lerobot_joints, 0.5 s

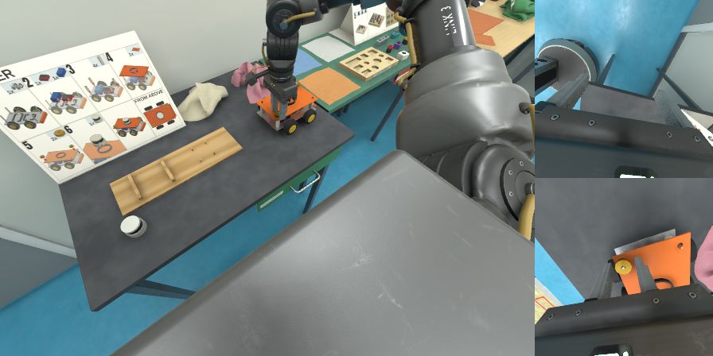R joints 115 45 -128 99 -68 14 -124, 526 -387 872, 0 0 -100, 100 -8 0, 36. L joints 135 52 -132 116 -74 21 -118, 450 400 962, 0 0 -100, 100 9 0, 110. Torso joints 643. Base. Head -36 58. Camera 107 -41 1325, 43 -31 -84, -58 -81 0
{"right_j1.pos": 115.5, "right_j2.pos": 44.9, "right_j3.pos": -128.3, "right_j4.pos": 99.4, "right_j5.pos": -67.7, "right_j6.pos": 14.1, "right_j7.pos": -124.3, "right_grip.pos": 32, "left_j1.pos": 134.8, "left_j2.pos": 52.1, "left_j3.pos": -132.3, "left_j4.pos": 116.2, "left_j5.pos": -74.5, "left_j6.pos": 21.2, "left_j7.pos": -118.0, "left_grip.pos": 100, "t1.pos": 642.7, "forward.pos": 0.0, "left.pos": 0.0, "turn_left.pos": 0.0, "pan.pos": -35.8, "tilt.pos": 57.6}

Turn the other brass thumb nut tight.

{"right_j1.pos": 117.3, "right_j2.pos": 43.9, "right_j3.pos": -132.0, "right_j4.pos": 99.7, "right_j5.pos": -64.7, "right_j6.pos": 15.2, "right_j7.pos": -169.5, "right_grip.pos": 32, "left_j1.pos": 134.8, "left_j2.pos": 52.1, "left_j3.pos": -132.3, "left_j4.pos": 116.1, "left_j5.pos": -74.5, "left_j6.pos": 21.2, "left_j7.pos": -118.0, "left_grip.pos": 100, "t1.pos": 642.7, "forward.pos": 0.0, "left.pos": 0.0, "turn_left.pos": 0.0, "pan.pos": -35.8, "tilt.pos": 57.6}
